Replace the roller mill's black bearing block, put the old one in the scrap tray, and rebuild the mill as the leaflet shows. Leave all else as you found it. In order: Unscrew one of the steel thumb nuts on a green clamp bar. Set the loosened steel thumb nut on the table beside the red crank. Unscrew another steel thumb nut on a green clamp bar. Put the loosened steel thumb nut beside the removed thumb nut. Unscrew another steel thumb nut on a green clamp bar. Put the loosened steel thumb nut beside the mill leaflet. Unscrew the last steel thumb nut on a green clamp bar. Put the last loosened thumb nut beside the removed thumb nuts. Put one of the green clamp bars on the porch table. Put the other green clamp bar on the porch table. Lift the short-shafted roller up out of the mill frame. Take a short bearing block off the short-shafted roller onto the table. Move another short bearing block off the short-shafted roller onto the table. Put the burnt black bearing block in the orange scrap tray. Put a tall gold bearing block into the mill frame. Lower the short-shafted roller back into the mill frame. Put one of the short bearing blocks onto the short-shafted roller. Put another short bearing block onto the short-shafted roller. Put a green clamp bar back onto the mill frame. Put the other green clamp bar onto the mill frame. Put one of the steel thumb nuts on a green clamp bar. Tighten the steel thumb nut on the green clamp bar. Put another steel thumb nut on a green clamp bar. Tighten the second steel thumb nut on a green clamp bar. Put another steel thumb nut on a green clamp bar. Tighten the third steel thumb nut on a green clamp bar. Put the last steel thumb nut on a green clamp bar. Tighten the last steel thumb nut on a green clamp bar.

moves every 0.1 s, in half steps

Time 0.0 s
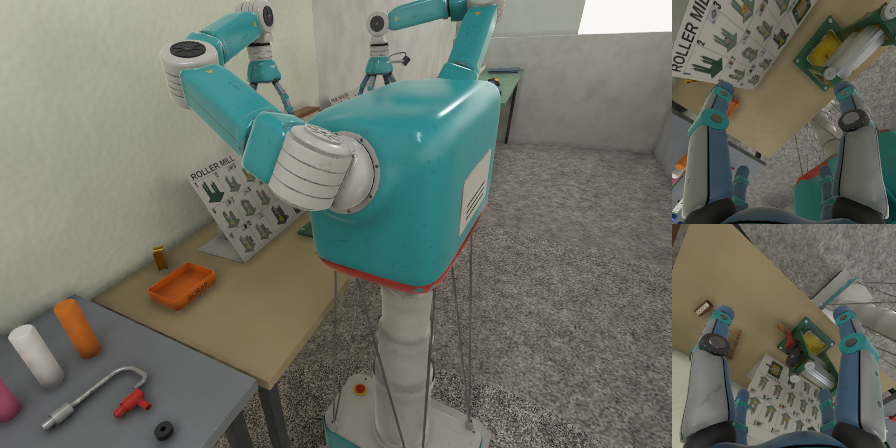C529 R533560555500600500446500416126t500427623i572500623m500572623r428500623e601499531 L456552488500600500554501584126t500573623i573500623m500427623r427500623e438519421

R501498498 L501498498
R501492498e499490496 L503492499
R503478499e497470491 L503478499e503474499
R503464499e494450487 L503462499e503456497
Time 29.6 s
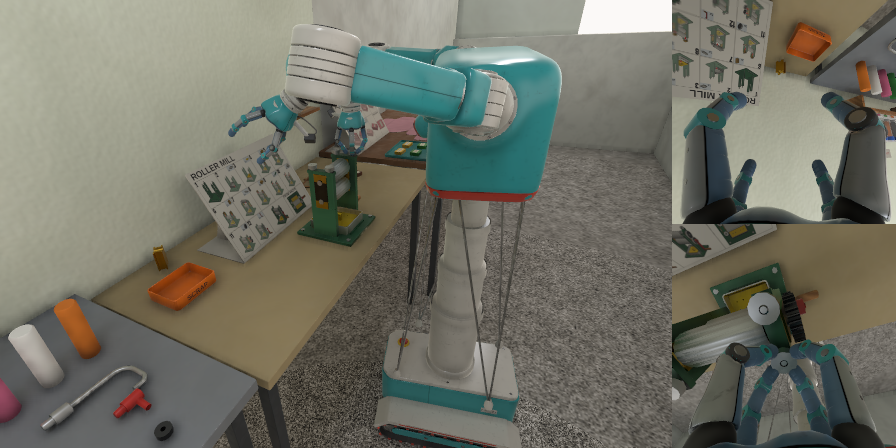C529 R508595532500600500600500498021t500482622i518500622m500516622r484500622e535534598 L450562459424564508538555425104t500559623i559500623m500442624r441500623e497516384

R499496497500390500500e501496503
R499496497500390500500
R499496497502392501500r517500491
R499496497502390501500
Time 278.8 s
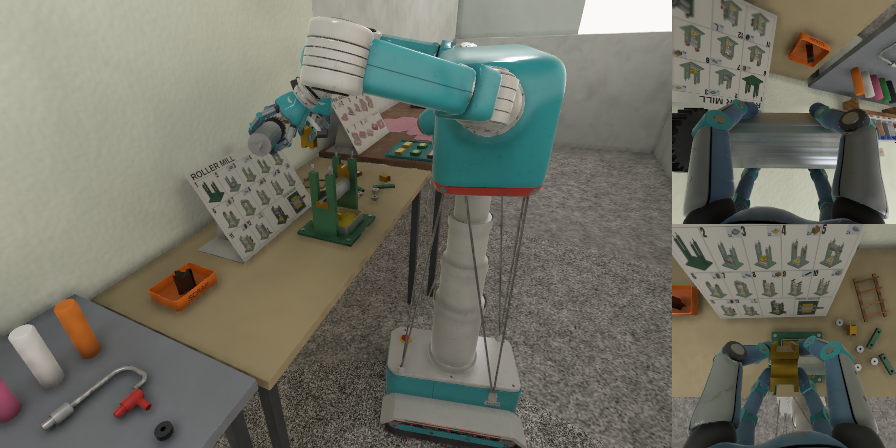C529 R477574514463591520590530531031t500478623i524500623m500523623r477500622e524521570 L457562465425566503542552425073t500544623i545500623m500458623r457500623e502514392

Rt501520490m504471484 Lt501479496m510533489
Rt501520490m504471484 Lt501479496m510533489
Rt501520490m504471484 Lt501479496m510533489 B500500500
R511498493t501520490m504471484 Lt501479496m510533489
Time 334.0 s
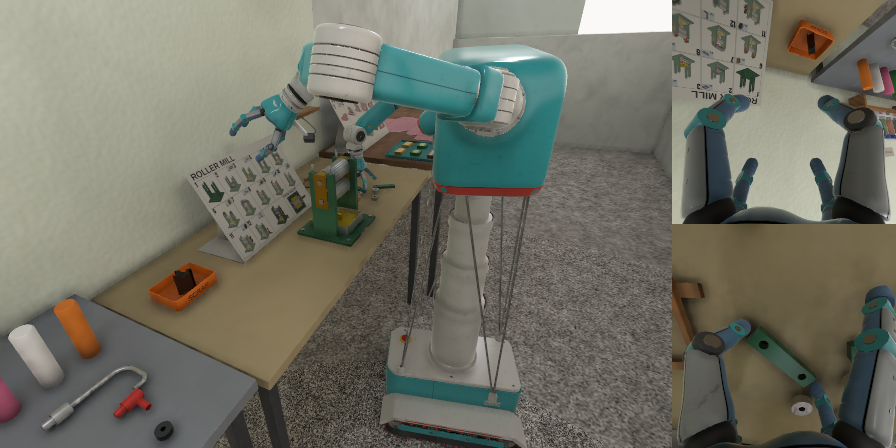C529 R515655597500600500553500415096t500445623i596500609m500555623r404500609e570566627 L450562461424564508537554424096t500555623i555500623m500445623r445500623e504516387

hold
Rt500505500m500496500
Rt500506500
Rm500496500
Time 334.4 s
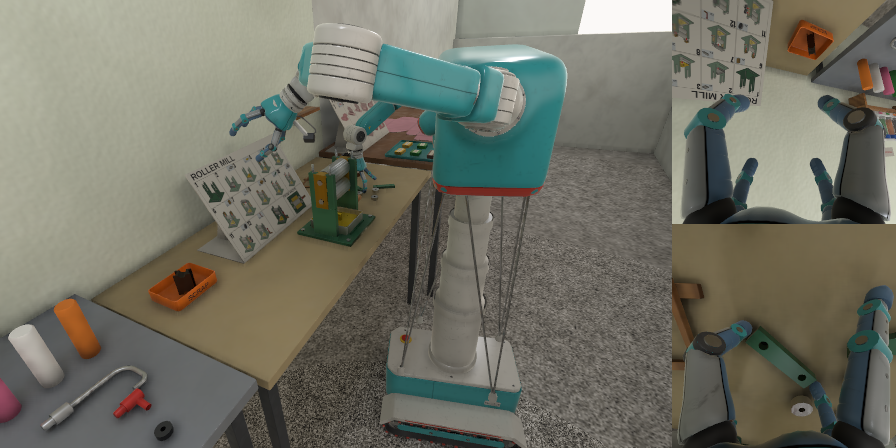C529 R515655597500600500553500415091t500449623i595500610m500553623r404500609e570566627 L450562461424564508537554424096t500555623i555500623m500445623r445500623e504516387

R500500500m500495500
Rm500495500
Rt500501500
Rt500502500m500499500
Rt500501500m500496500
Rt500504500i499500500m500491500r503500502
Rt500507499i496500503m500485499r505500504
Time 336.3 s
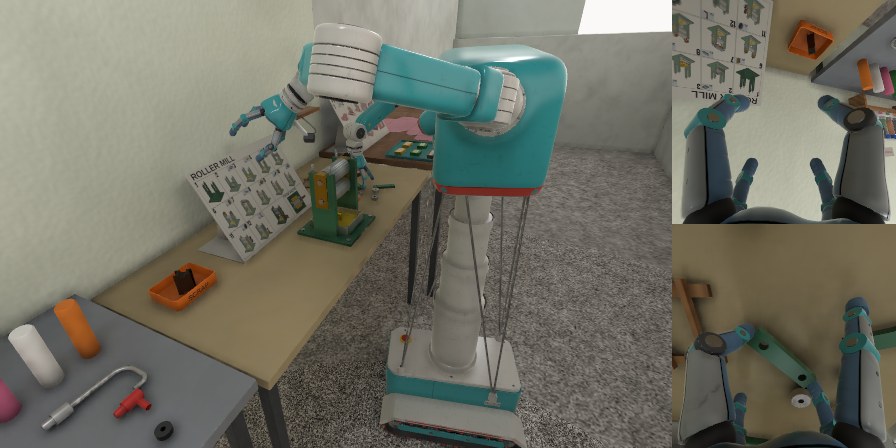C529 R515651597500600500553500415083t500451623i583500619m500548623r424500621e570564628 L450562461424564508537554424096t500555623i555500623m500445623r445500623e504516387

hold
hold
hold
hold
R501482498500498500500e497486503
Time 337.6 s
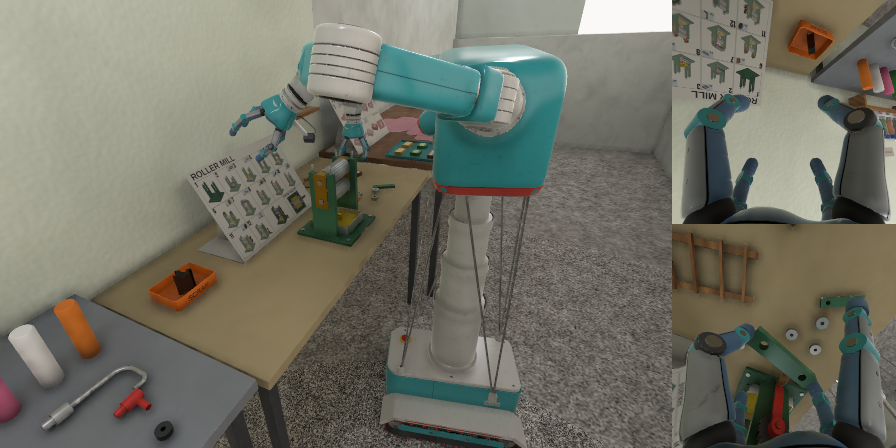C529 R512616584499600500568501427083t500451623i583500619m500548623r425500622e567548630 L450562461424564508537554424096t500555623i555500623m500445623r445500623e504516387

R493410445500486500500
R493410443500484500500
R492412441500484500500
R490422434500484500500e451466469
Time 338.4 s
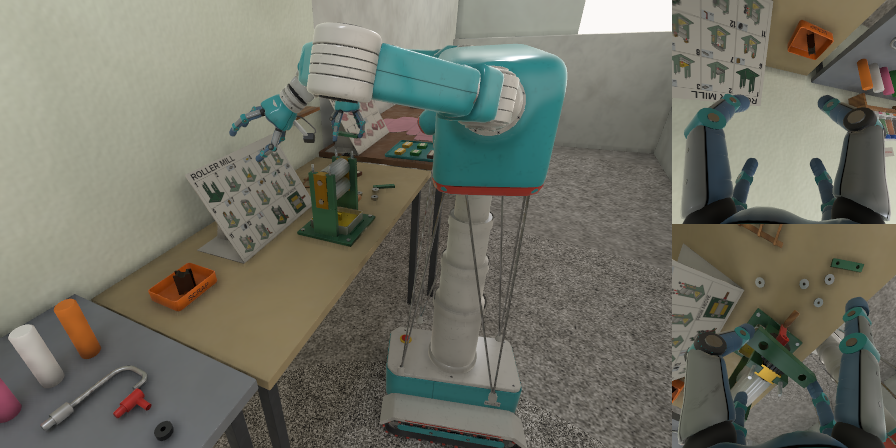C529 R505586552499600500583501445083t500451623i583500619m500548623r425500622e546537615 L450562461424564508537554424096t500555623i555500623m500445623r445500623e504516387

R483488404500486500500
R487506418500488500500
R491520438499490502500
R497526465
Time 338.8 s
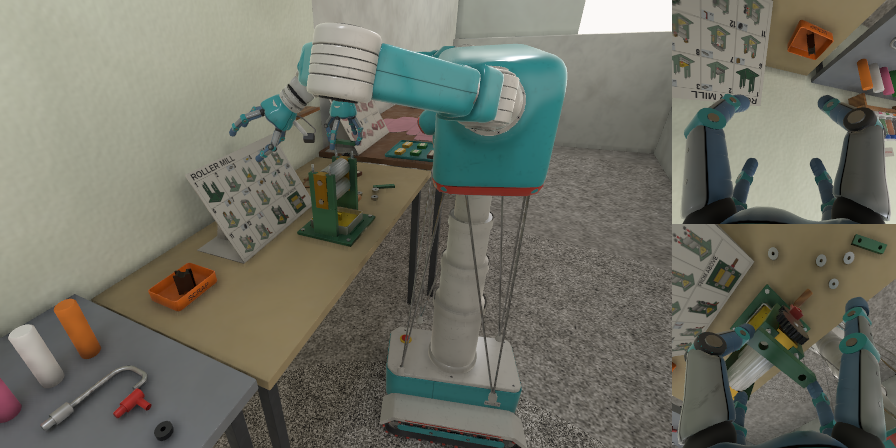C529 R502589536498600500588502452083t500451623i583500619m500548623r425500622e534538602 L450562461424564508537554424096t500555623i555500623m500445623r445500623e504516387

R499522489
R503512499
hold
hold
hold
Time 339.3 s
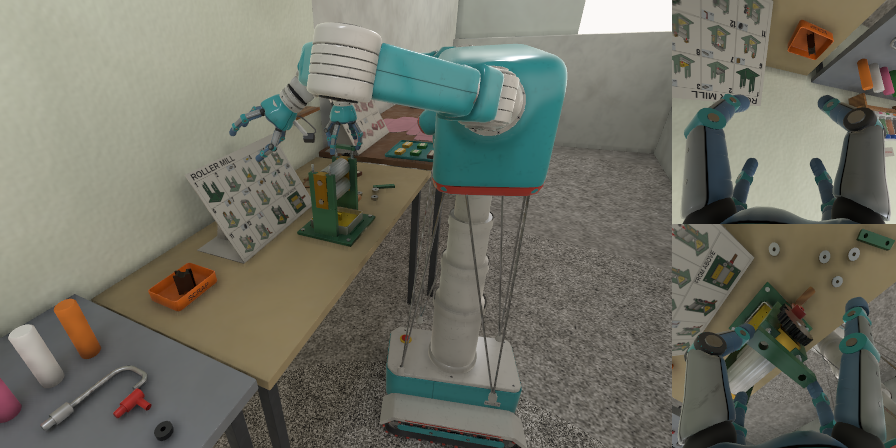C529 R502591536498600500588502452083t500451623i583500619m500548623r425500622e534540601 L450562461424564508537554424096t500555623i555500623m500445623r445500623e504516387

hold
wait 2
R500498500
R500500500499498497500
R501502498497498495500
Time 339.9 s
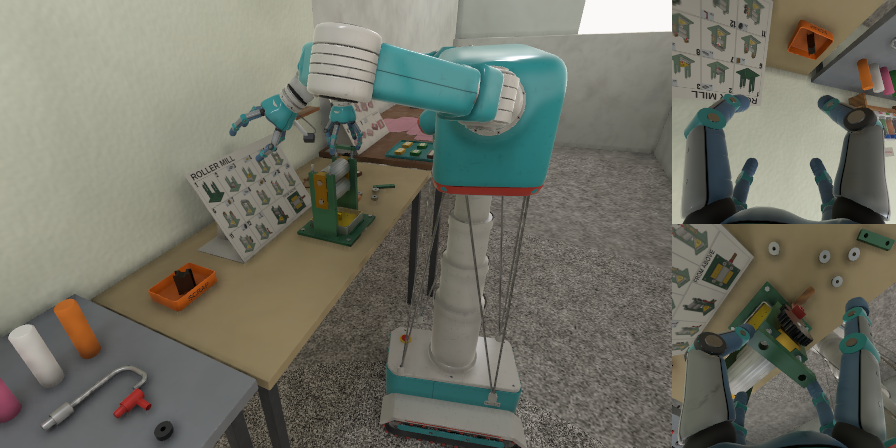C529 R502592536499600499588500453083t500451623i583500619m500548623r425500622e534540601 L450562461424564508537554424096t500555623i555500623m500445623r445500623e504516387

R501502498499500497500
hold
R502502501
R502504501
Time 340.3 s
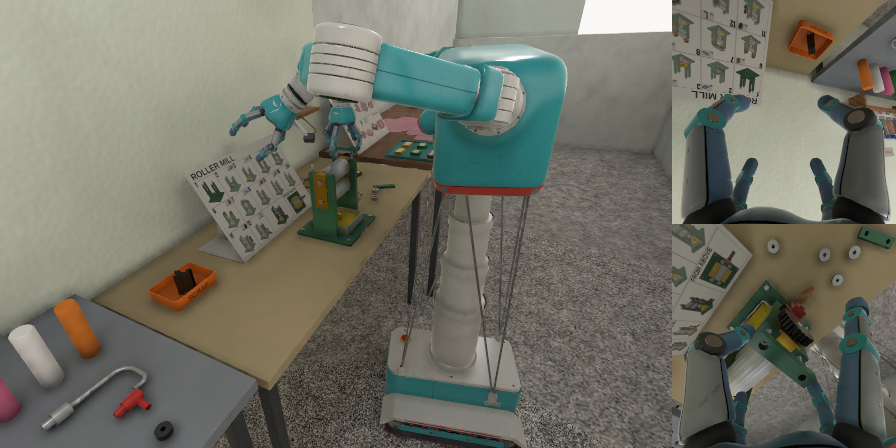C529 R502592536500600499588500452083t500451623i583500619m500548623r425500622e534541601 L450562461424564508537554424096t500555623i555500623m500445623r445500623e504516387

R502506501
R503506499
R503506499
R502506501
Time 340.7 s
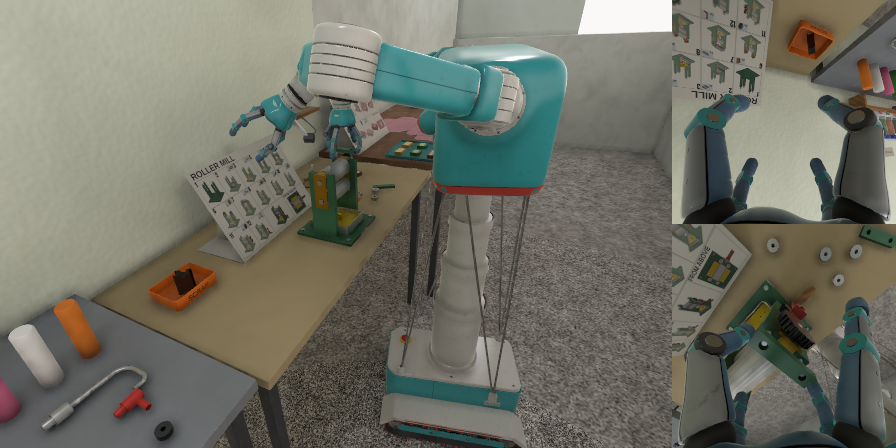C529 R502594536500600499588500452083t500451623i583500619m500548623r425500622e534542601 L450562461424564508537554424096t500555623i555500623m500445623r445500623e504516387

R502508501
R502510501
R503510499
R503508499
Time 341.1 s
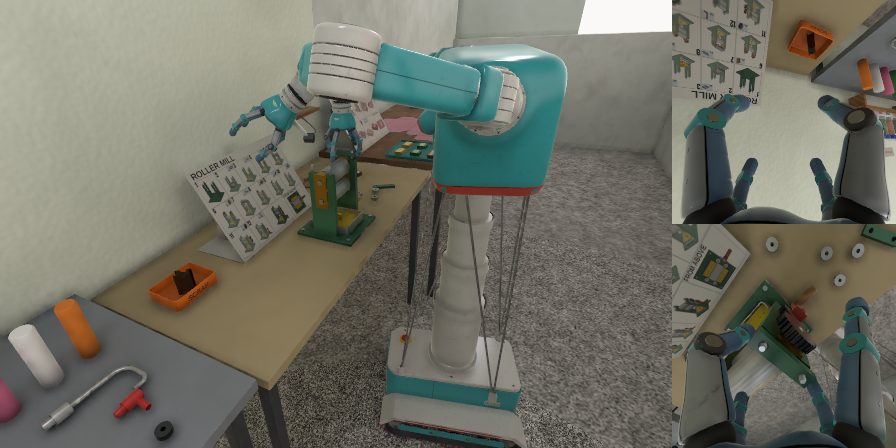C529 R502597536500600499588500452083t500451623i583500619m500548623r425500622e534543601 L450562461424564508537554424096t500555623i555500623m500445623r445500623e504516387

R501506498
R501506498
R502506501
R502506501
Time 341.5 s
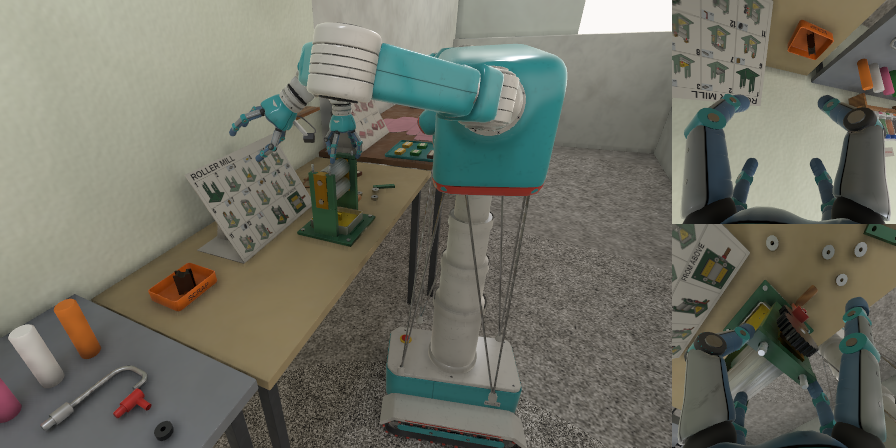C529 R502599536500600499588500452083t500451623i583500619m500548623r425500622e534544601 L450562461424564508537554424096t500555623i555500623m500445623r445500623e504516387

hold
hold
hold
Rt500505500m500493500
Rt500499500m500500501
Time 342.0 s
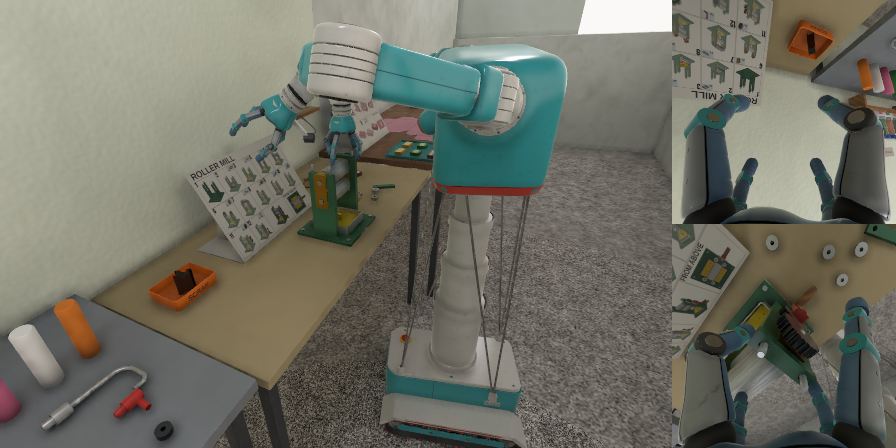C529 R502599536500600499588500452084t500451623i583500619m500548623r425500622e534544601 L450562461424564508537554424096t500555623i555500623m500445623r445500623e504516387

Rt500498500m500501500
Rt500497500m500502500
Rt500497500m500504500
Rt500494500i504500497m500507500r494500497
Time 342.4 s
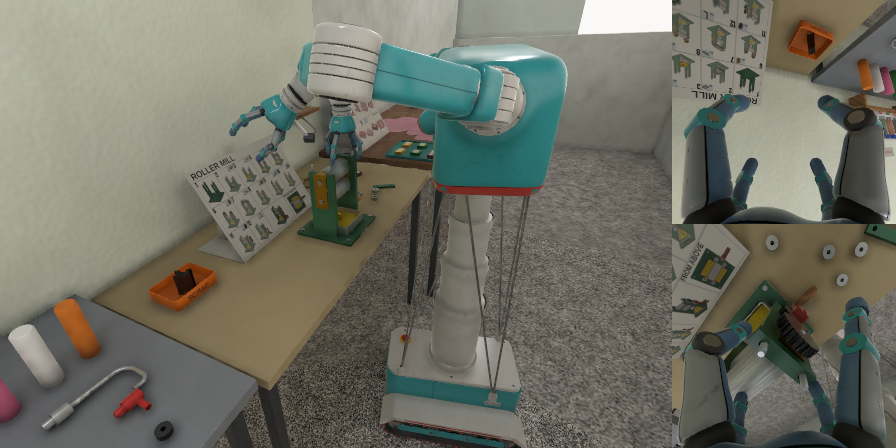C529 R502599536500600499588500452091t500447623i583500619m500552623r425500622e534544601 L450562461424564508537554424096t500555623i555500623m500445623r445500623e504516387

Ri507500495r487500493
Rt500497500i507500495r486500492
Ri508500494r487500491
Ri507500494r491500493
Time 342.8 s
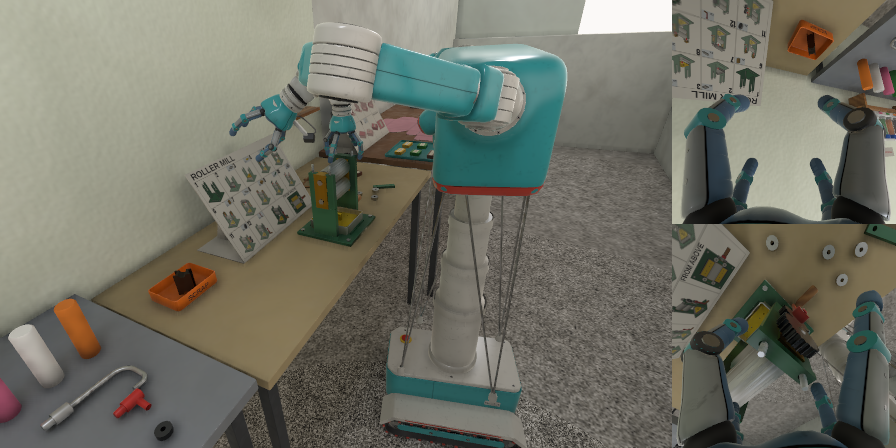C529 R502599536500600499588500452100t500443623i591500613m500556623r410500613e534544601 L450562461424564508537554424096t500555623i555500623m500445623r445500623e504516387

Ri506500495r493500495
hold
hold
R503480499
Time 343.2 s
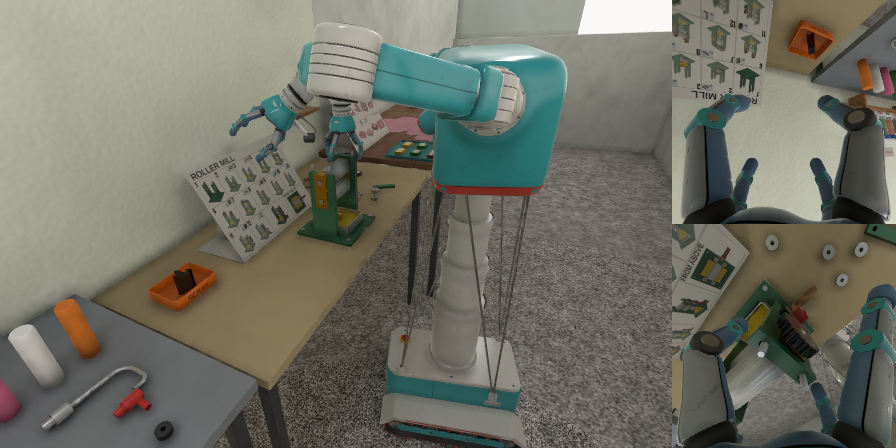C529 R502599536500600499588500452100t500443623i596500609m500556623r404500609e534544601 L450562461424564508537554424096t500555623i555500623m500445623r445500623e504516387

R506460502
R514446515500494500500
R524444535500490500500
R541468562500486500500
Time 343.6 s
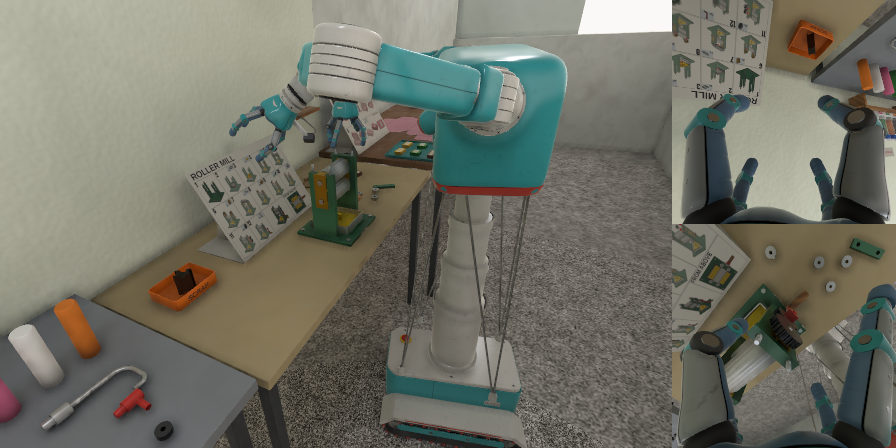C529 R505588541500600499590500457100t500443623i596500609m500556623r404500609e536539604 L450562461424564508537554424096t500555623i555500623m500445623r445500623e504516387

R556496581500484500500t500499500m500501500
R562520587500484500500
R562532587502484501500
R558546582502484501500
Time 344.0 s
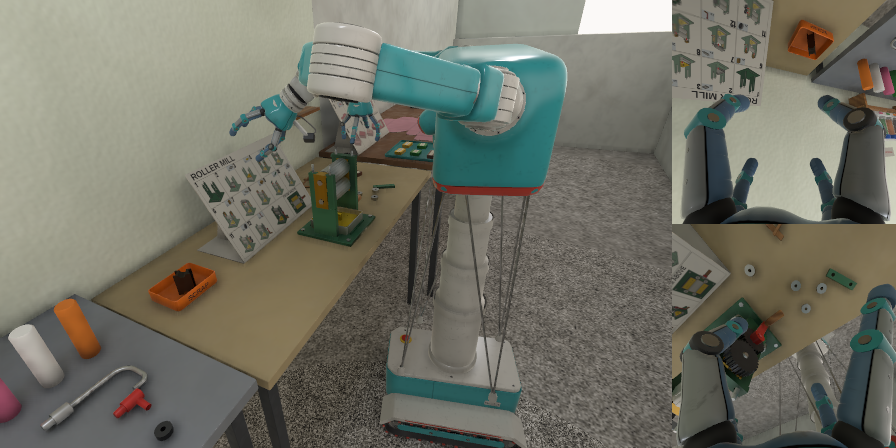C529 R518593560499600500595501468101t500443623i596500609m500557623r404500609e552539621 L450562461424564508537554424096t500555623i555500623m500445623r445500623e504516387

R551560575501484498500
R547572570501484498500e576516544
R545578563500484500500e572512536
R542580560500484500500
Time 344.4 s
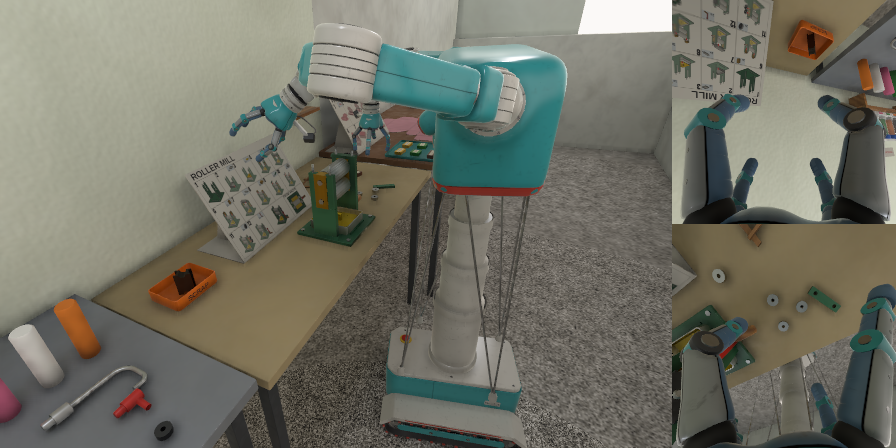C529 R529609574500600499598500480101t500443623i596500609m500557623r404500609e569542631 L450562461424564508537554424096t500555623i555500623m500445623r445500623e504516387

R542582560500484500500
R540582559500484500500
R540582559500484500500
R538584557500484500500
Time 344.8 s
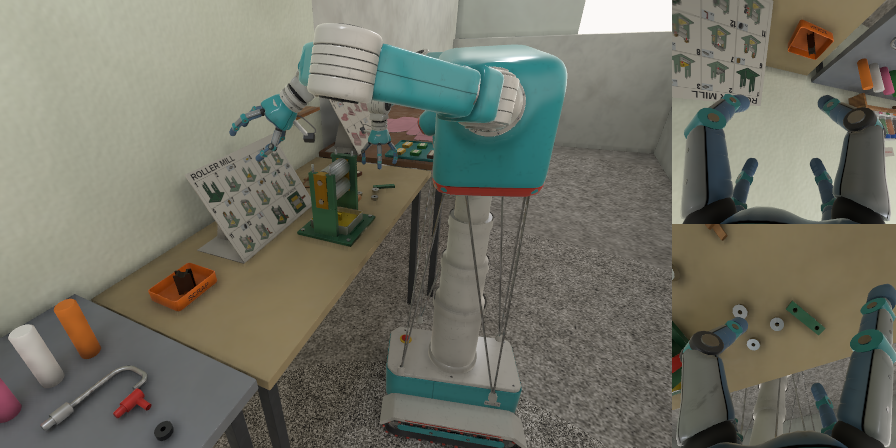C529 R537625586500600499600499490101t500443623i596500609m500557623r404500609e582546635 L450562461424564508537554424096t500555623i555500623m500445623r445500623e504516387

R535586553501484503500
R527584540501486503500
R519574527500490500500
R508554513500494500500
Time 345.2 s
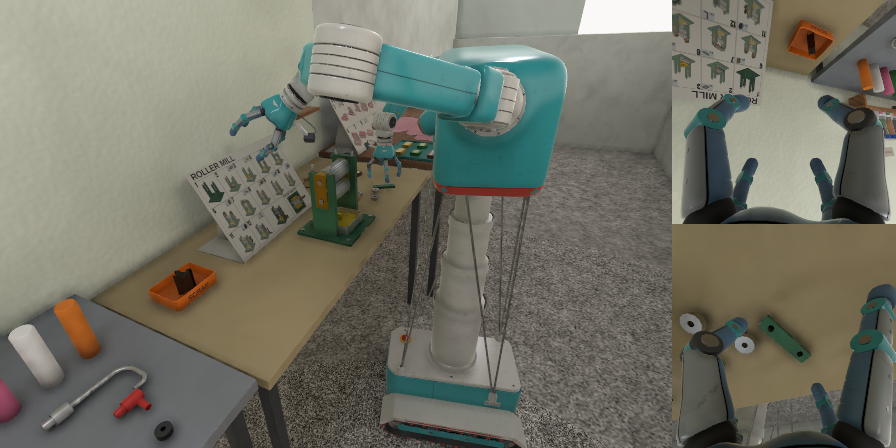C529 R543645595500600500600500501101t500443623i596500609m500557623r404500609e589552636 L450562461424564508537554424096t500555623i555500623m500445623r445500623e504516387

R504536506500496500500
R502516501e492506498
hold
hold
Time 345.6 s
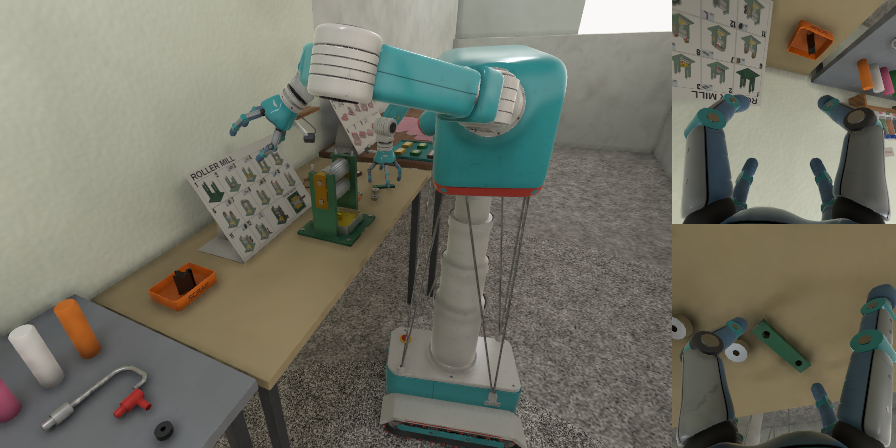C529 R544648596500600500600500503101t500443623i596500609m500557623r404500609e588554636 L450562461424564508537554424096t500555623i555500623m500445623r445500623e504516387

hold
hold
R500512500t500503500m500497500
R498526499t500507500i498500501m500491500r501500501
R500530500t500502500i500500499m500498500r500500499
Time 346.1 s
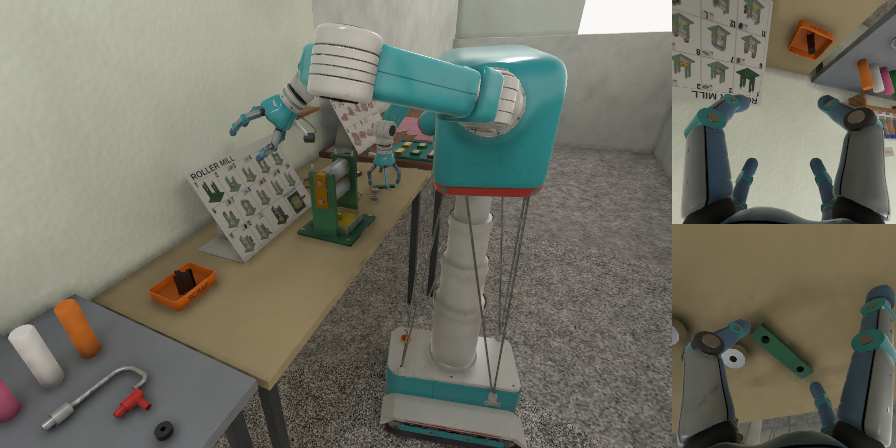C529 R543652596500600500600500503092t500447623i595500610m500552623r404500609e587556635 L450562461424564508537554424096t500555623i555500623m500445623r445500623e504516387

R500526500t500505500i499500501m500493500r501500501
R500514500t500498500i502500499m500503500r499500499
R501504498
Rt500497500m500505500
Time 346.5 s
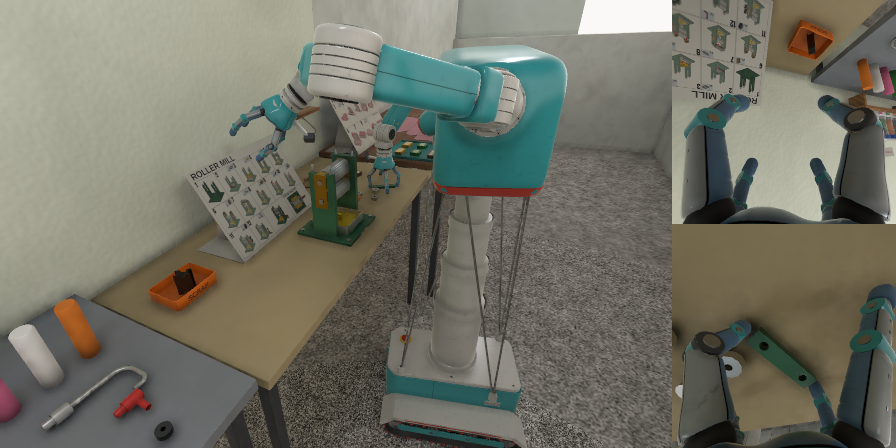C529 R543654596500600500600500503093t500446623i596500609m500552623r405500610e586558634 L450562461424564508537554424096t500555623i555500623m500445623r445500623e504516387

Rt500505500m500496500
Rt500506500
Rt500506500
Rm500495500
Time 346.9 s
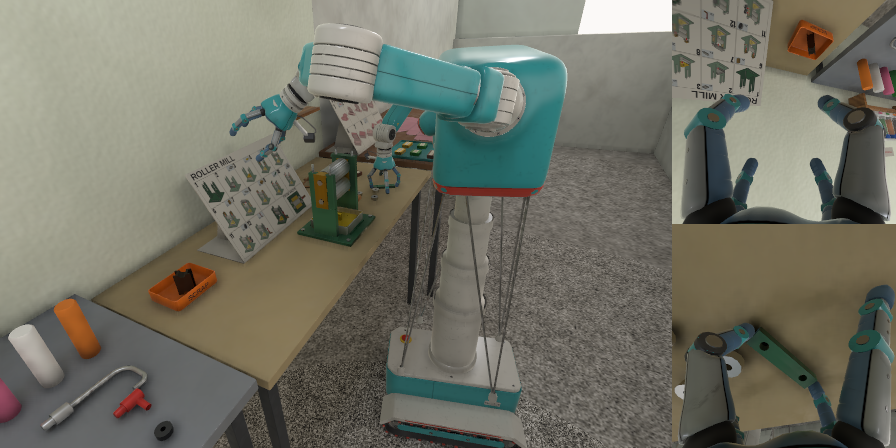C529 R543654596501600500600499503086t500451623i596500609m500551623r405500610e586559634 L450562461424564508537554424096t500555623i555500623m500445623r445500623e504516387

Rt500497500m500495500
hold
Rt500501500m500495500r499500499
Rt500507500i498500501m500489500r501500501
Rt500510499i495500504m500486499r504500504
